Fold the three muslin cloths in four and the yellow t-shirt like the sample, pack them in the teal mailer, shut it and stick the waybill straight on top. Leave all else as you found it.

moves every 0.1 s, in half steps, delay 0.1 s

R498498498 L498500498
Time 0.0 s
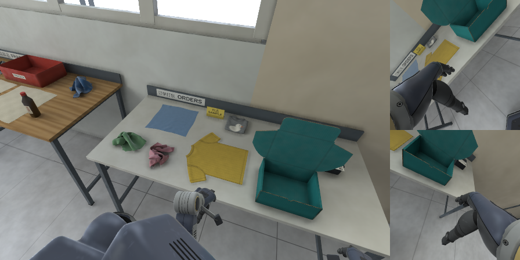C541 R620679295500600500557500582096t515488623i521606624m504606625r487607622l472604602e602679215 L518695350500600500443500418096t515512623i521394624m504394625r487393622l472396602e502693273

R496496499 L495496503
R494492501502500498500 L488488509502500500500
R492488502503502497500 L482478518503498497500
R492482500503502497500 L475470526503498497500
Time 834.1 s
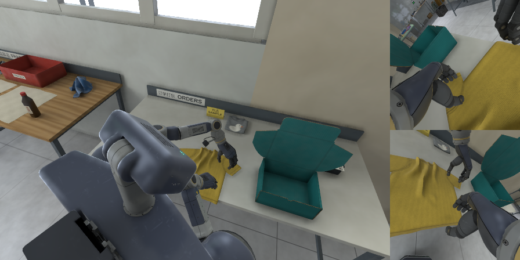C541 R519712385502600509580493560055t515512624i521582625m504582625r488582622l473584609e523709306 L552716426500600500425500566050t515486625i521421625m504420625r488420621l473418609e464658418

B496503485
hold
hold
hold
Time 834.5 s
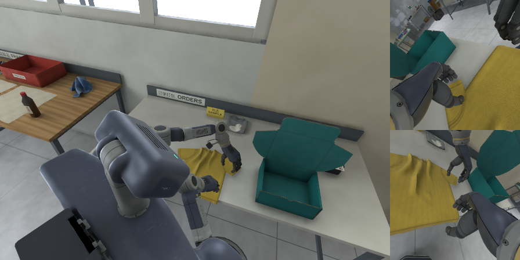C541 R520712384502600509582493557055t515512624i521582626m504582625r488582622l473584609e522709305 L555717423500600500426500568050t515486625i521421625m504420625r488420621l473418609e466658417

hold
hold
hold
hold
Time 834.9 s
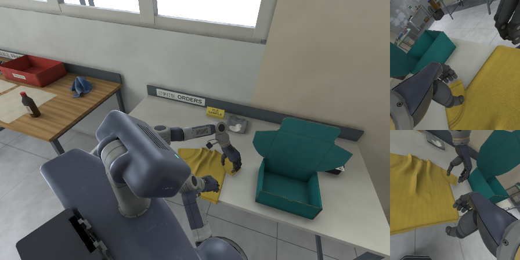C541 R520712384502600509582493557055t515512624i521582625m504582625r488582622l473584609e522709305 L554716423500600500426500567050t515486625i521421625m504420625r488420621l473418609e466658418

R503498495502496500500t500497500i500503500m500502500r500502500l500502500 L500498498
R506494490502492498500t500489500i500511500m500511500r500511500l500507499 L498494500500498500500
R511492485503486497500t500481500i500519500m500519500r500519500l500513496 L496492501500496500500
R515492482505480497500i500514500m500517500r500517499l500512496 L497490503500496500500
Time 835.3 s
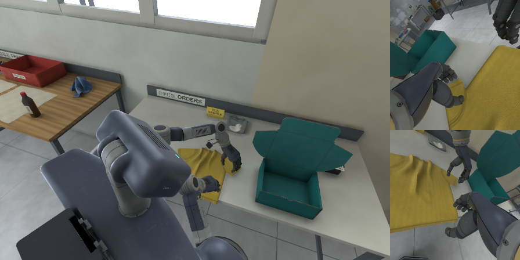C541 R521711383503599510579492561067t515506625i521588626m504588626r488588622l472589609e522709303 L554716424500600500426500567050t515486625i521421625m504420625r488420621l473418609e465658418

R518492480505476495500t500490499r500510499 L497488503500496500500
R520492477505474495500i500503500 L497488505500494500500
R519494475507472494500l500502499 L497488505500494500500
R520494477507472494500l500502499 L495488505500494500500
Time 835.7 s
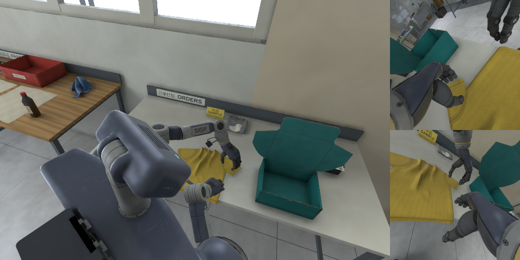C541 R525710379504599515566487574094t515493624i521601626m504601626r488602621l472599605e523711294 L554714425500600500423500564050t515486625i521421625m504420625r488420621l473418609e464657418

R518494480507472494500 L495486505502494500500
R516494480507472494500 L495486505502494500500
R514496481507474492500 L495488505500494500500
R515498482507474492500 L497488505500494500500
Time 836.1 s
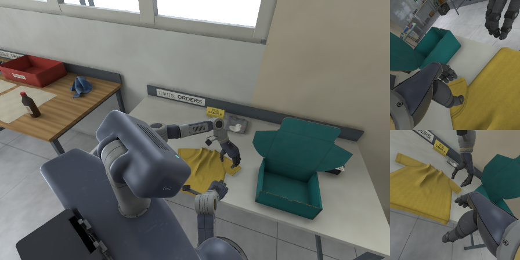C541 R529709375504598520548480586095t515492624i521602625m504602625r488602621l472601604e520713282 L553711427500600500420500560050t515486625i521421625m504420625r488420621l473418609e462656419

R513498485507472494500 L497488505500494500500
R513498485507472494500 L497488505500494500500
R510500488507472494500 L495486505500494500500
R508500490507474494500 L495486505500494500500
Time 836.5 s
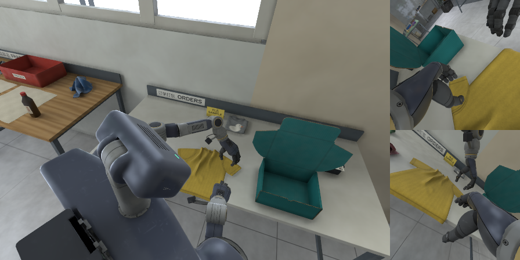C541 R532709372504596526527474593095t515492624i521602625m504602625r488602621l472601604e516712273 L552709428500600500418500557050t515486625i521421625m504420625r488420621l473418609e460655420

R507498492507474494500 L495488505500494500500
R505500493507472494500 L497488505500496500500
R503502495510474498500 L497488505500496500500
R503504495513474501500 L495488505500494500500
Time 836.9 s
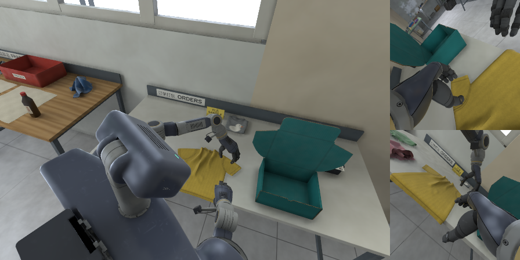C541 R533709371502595532507468594095t515492624i521602625m504602625r488602621l472601604e513712270 L552706430500600500415500553050t515486625i521421625m504420625r488420621l473418609e459654421

R503504495513476503500 L495486505500494500500
R501506496515476505500 L495486505500494500500
R501510496515476505500 L495488505500494500500
R503512495515476503500 L495488505500494500500e495488503
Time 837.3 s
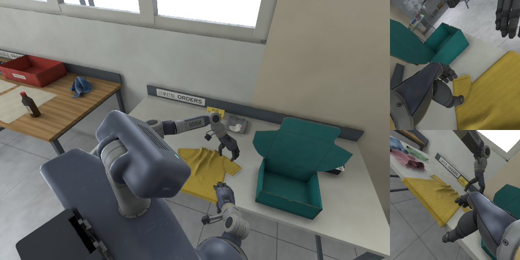C541 R533710371493591542491458590095t515492624i521602625m504602625r488602621l472601604e510711268 L551704431500600500413500549050t515486625i521421625m504420625r488420621l473418609e457653421

R503514495515474503500 L497488505500494500500
R503516497515474505500 L497488505500494500500
R502516498515474505500 L497486505500494500500
R502518498513476503500 L495486505502494500500
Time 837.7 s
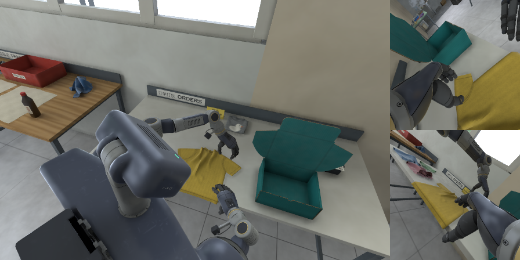C541 R534713371480584550473446580095t515492624i521602625m504602625r488602621l472601604e509711270 L550701433500600500411500545050t515486625i521421625m504420625r488420621l473418609e455650422

R502522498513476503500 L495486505502494500500
R502522498515476503500 L495488505500494500500
R503524497513478503500 L497488505500496500500
R500528502511482504500 L497488505500494500500
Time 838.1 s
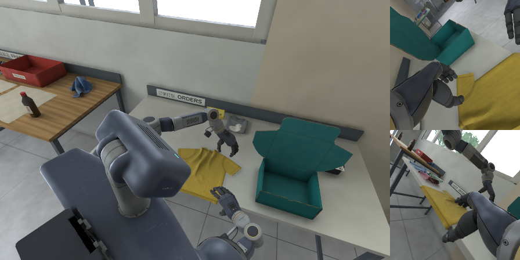C541 R534718371469578554462438568095t515492624i521602625m504602625r488602621l472601604e511712274 L549698435500600500409500541050t515486625i521421625m504420625r488420621l473418609e454649423

R496536511 L495488505500494500500
R496540517 L495490503500496500500
R493534516 L497492503
R494524511 L498494500500498500500
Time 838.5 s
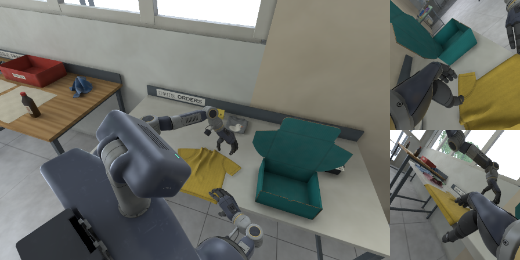C541 R533725374466576555460436565095t515492624i521602625m504602625r488602621l472601604e513712275 L549697436500600500408500538050t515486625i521421625m504420625r488420621l473418609e453649423

R497512507
hold
R500498498
hold
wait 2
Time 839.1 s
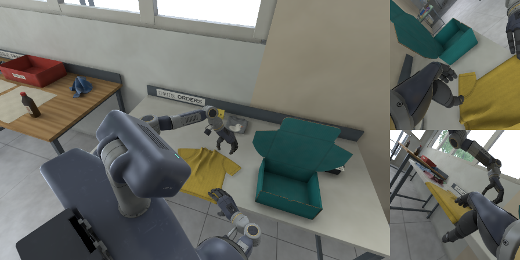C541 R533728375466577554460436565095t515492624i521602625m504602625r488602621l472601604e513712275 L549696436500600500407500537050t515486625i521421625m504420625r488420621l473418609e453648423

R502498498
hold
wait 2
R499500504
R497502513
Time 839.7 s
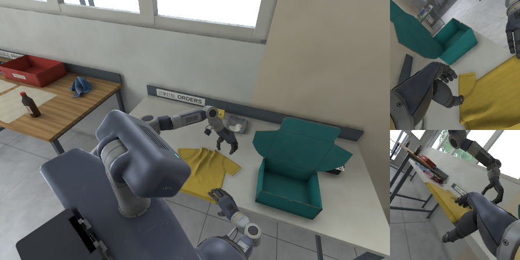C541 R533728375466577555460436565095t515492624i521602625m504602625r488602621l472601604e513712276 L549696436500600500407500537050t515486625i521421625m504420625r488420621l473418609e453648423

R493502522
R490502527500498500500
R488502529
R486500530
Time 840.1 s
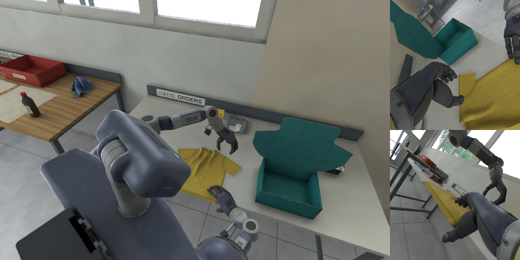C541 R531728381465577554459436565095t515492624i521602625m504602625r488602621l472601604e516713279 L549696436500600500407500537050t515486625i521421625m504420625r488420621l473418609e453648423

R486498532
R484496532
R489492523
R494486510
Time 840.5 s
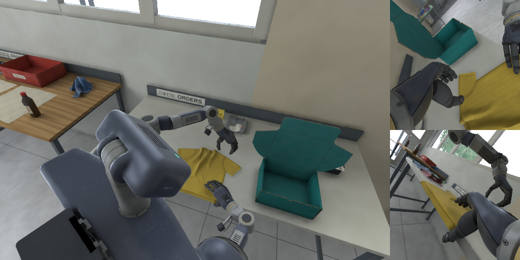C541 R529728388465577554459436565095t515492624i521602625m504602625r488602621l472601604e518713282 L549696436500600500407500537050t515486625i521421625m504420625r488420621l473418609e453648423

R496482501
R497480497
hold
R499496496
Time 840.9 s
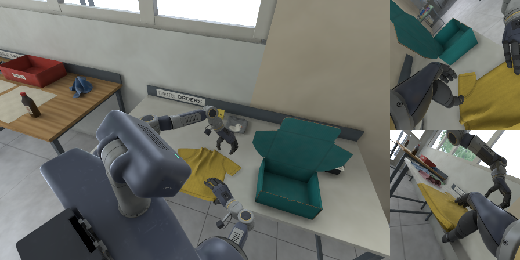C541 R528725388466577554459436565095t515492624i521602625m504602625r488602621l472601604e519713282 L548696436500600500407500537050t515486625i521421625m504420625r488420621l473418609e453648423

hold
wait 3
R500496498t500510501i500493500m500493500r500492500l500498501
R501492496t500514501i500489500m500488500r500487500l500495503
R503488493i500489500r500488500
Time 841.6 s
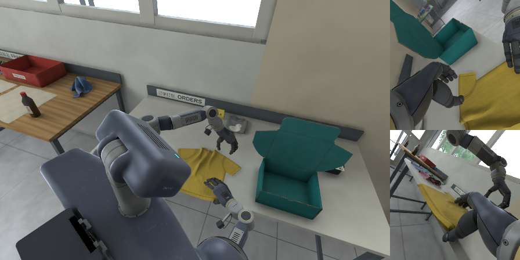C541 R528724388465577554459436565087t515496625i521597626m504598625r488598621l472600604e519713282 L549696436500600500407500537050t515486625i521421625m504420625r488420621l473418609e453648423

R503488493t499511500i500491500m500488500r500488500l500494503
R501490496i500496500m500498500r500496500l500492503
R501490496t499504500i500499500m500499500r500496500l500491502
R503490495t499510500i500496500m500498500r500497500l500491501
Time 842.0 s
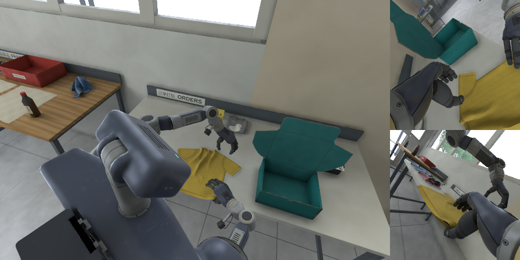C541 R529722387466577554459436565067t517506625i521587626m504588626r488586621l472589609e518713281 L549696436500600500407500537050t515486625i521421625m504420625r488420621l473418609e453648423

R503490495t499515499i500493499m500495499l500495500
R501494496
R501500496t499513498i500493499m500494499r500496500l500496500
R503502495t497498500i500500501m500498501r500499500l500500501
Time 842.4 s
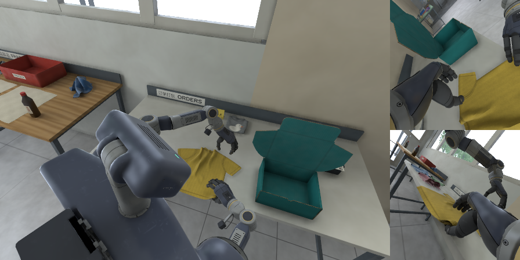C541 R529721386466577554459436565050t517517624i521581625m504583625r488583621l472584609e518713281 L549696436500600500407500537050t515486625i521421625m504420625r488420621l473418609e453648423

R503504493i500502501m500499501l500501500
hold
R501504496r500501500
R503506493t500494500 L500498498
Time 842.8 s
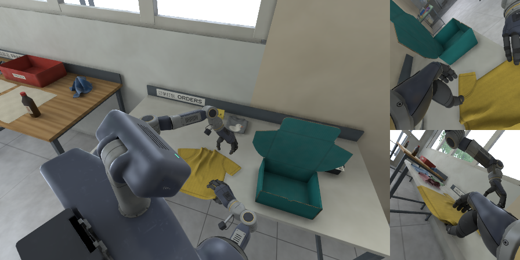C541 R530721385465577554459436565050t515517624i521582626m504582626r488582621l472585609e518713281 L548696436500600500407500537050t515486625i521421625m504420625r488420621l473418609e453648423

R503506493t500493500
Rt499491501
Rt499490501
Rt499489501
Rt499488500
R502506498t499499500i500497500m500495500r500496500l500495500
R503508493t500509500i500489500m500488500r500488500l500487500
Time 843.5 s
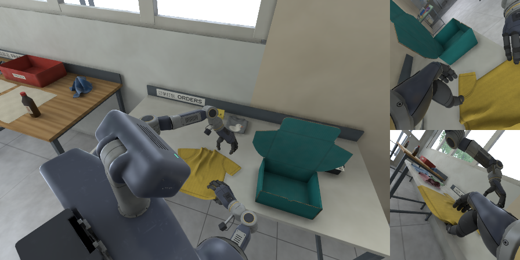C541 R530721385466576554459436565050t515517625i521582626m504582626r488582621l472585609e518713281 L548696436500600500407500537050t515486625i521421625m504420625r488420621l473418609e453648423

R504508491t500510500i500488500m500488500l500487500
R503506493t499509500i500487499m500487499r500488500l500487500
R501504494t500501499i500497499m500499499l500494500
R501502494t500505499i500495499m500498500r500493500l500494500
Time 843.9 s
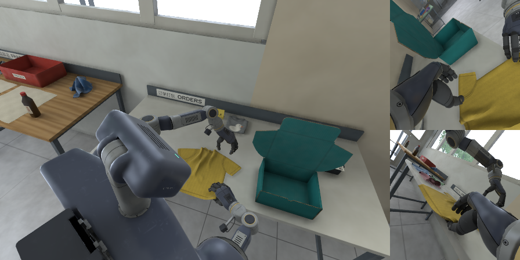C541 R531723384466577554459436565028t515526624i521570626m504569625r488570621l472571609e517713280 L549696436500600500407500537050t515486625i521421625m504420625r488420621l473418609e453648423

R501502494t500501500i500497500m500497500r500497500l500498500
R501504496m500496500r500498500
R501504496t500498500i500501500m501500500r500498500l501498500
R503502495t500505499i500498500m500499500r500496500l501497500
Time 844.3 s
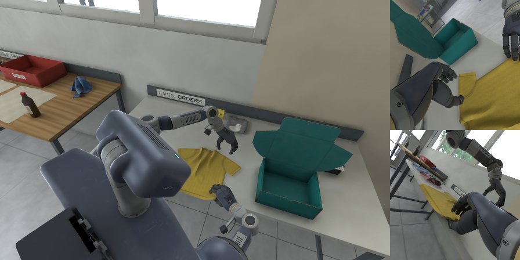C541 R531723383465577554459436565021t515529624i521565625m504565625r488564622l472566609e517713280 L549696436500600500407500537050t515486625i521421625m504420625r488420621l473418609e453648423

R503504493t500510498i500495499m500498500l500497500
Rt501512497i500493498m500496499l500498500
R501502496t501510497i500494498m500496499r500499500l500498500
R501502494t499493502i500502501m500500501r500503500l500503500
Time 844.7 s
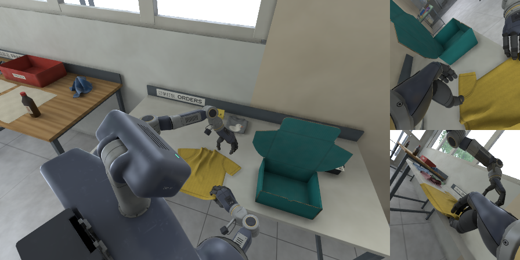C541 R532724382465577554459436565010t516538622i521561624m504563625r488561622l472563609e517713279 L549696436500600500407500537050t515486625i521421625m504420625r488420621l473418609e453648423

R501502494m500501501
R501500496t499490503
hold
hold
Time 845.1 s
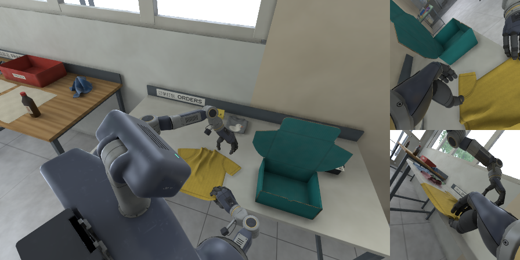C541 R532725381465577554459436565017t515531624i521563625m504563625r488563622l472566609e517713279 L549696436500600500407500537050t515486625i521421625m504420625r488420621l473418609e453648423

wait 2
R500500498t500502500i500498500m500497500r500498500l500497500
R502500498t500505500i500496500m500495500r500495500l500495500
R501502496i500496500m500495500l500495500
R503502495t500504500i500495500m500495500r500495500l500495500
